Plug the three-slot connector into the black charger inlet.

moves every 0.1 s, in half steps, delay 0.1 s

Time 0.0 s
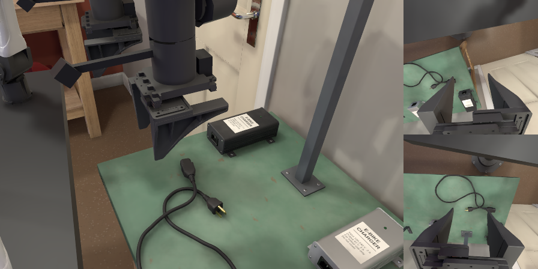C539 R485578341503600501463500593075 L450579399500600498465502594075

hold
R503518516504482499500
R510548541512456498477
R517574566519430495500
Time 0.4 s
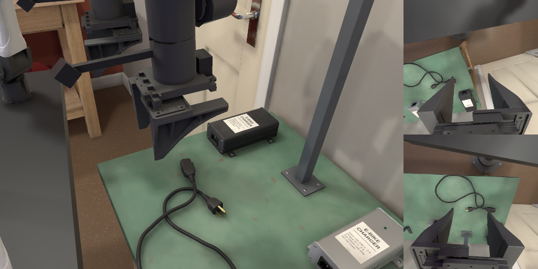C539 R485578342503600501462500593073 L450579399500600498465502594075

R524598584523410494500
R531608596529400492500
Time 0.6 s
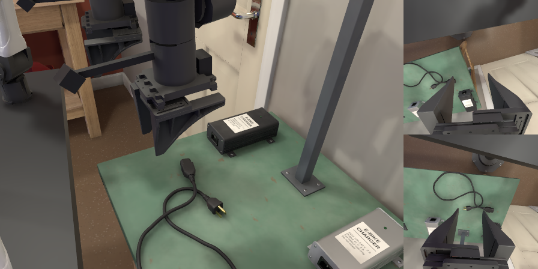C539 R486582344503600505450498587052 L450579399500600498465502594075

R539608602534396488500
R542602602537394485500
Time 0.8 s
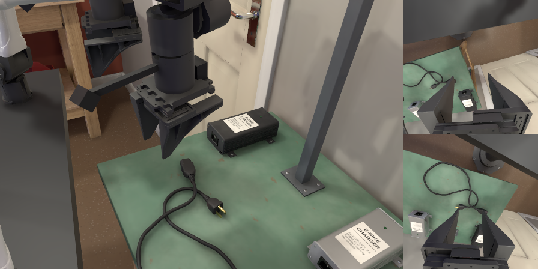C539 R487589350502600510434494575052 L450579399500600498465502594075

R540598604539392484500
R539596605540390486500
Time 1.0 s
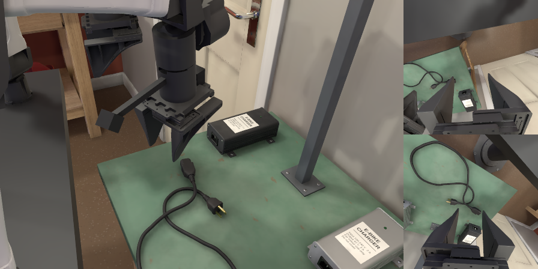C539 R489595355502599517419491558052 L450579399500600498465502594075

R540598604540390486500
R543592607540390483500
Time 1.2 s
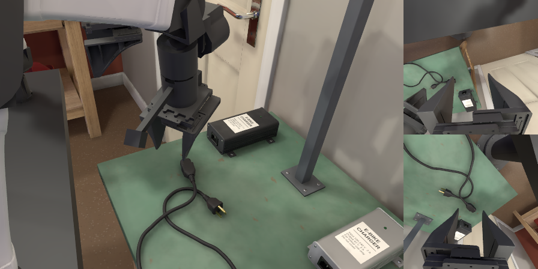C539 R492601361500597525408490538052 L450579399500600498465502594075

R549582612543392480500
R550570603540400480500
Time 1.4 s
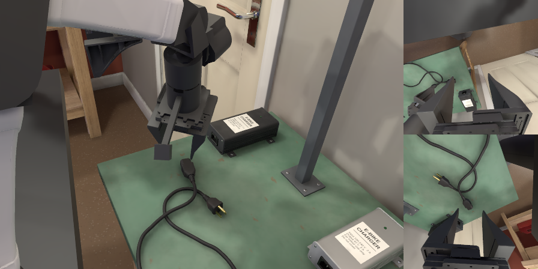C539 R495607367496595531402491516052 L450579399500600498465502594075

R546558589537414483500
R540540568531434485500
